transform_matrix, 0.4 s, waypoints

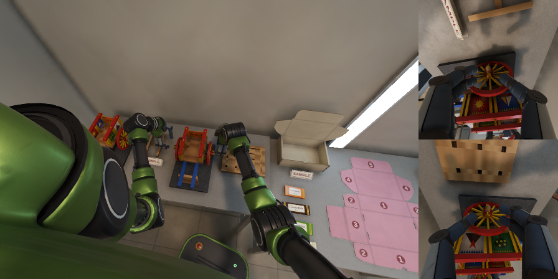R 549 189 965, -12 17 -98, -90 -43 3, 38, tips 0 -28 145, 12 27 147, -12 27 147. L 477 436 965, 7 -23 -97, 100 2 6, 38, tips 0 28 146, 12 -27 146, -12 -27 147. Base. Head 25 57. Camera 97 32 1786, 49 23 -84, 42 -91 0
right matrix: 0.419 -0.901 -0.116 0.549 -0.886 -0.433 0.167 0.189 -0.201 0.033 -0.979 0.965; gripper: 0.038; thumb: 0.000 -0.028 0.145; index: 0.012 0.027 0.147; middle: -0.012 0.027 0.147
left matrix: 0.000 0.998 0.066 0.477 0.972 0.015 -0.234 0.436 -0.235 0.064 -0.970 0.965; gripper: 0.038; thumb: 0.000 0.028 0.146; index: 0.012 -0.027 0.146; middle: -0.012 -0.027 0.147
base: 0.000 0.000 0.000
head: 0.434 1.000

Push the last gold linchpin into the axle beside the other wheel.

right matrix: 0.419 -0.900 -0.118 0.559 -0.886 -0.434 0.165 0.156 -0.200 0.035 -0.979 1.016; gripper: 0.039; thumb: 0.000 -0.029 0.145; index: 0.012 0.028 0.147; middle: -0.012 0.028 0.147
left matrix: 0.001 0.998 0.062 0.467 0.972 0.014 -0.236 0.469 -0.236 0.061 -0.970 1.016; gripper: 0.040; thumb: 0.000 0.029 0.146; index: 0.012 -0.028 0.146; middle: -0.012 -0.028 0.147
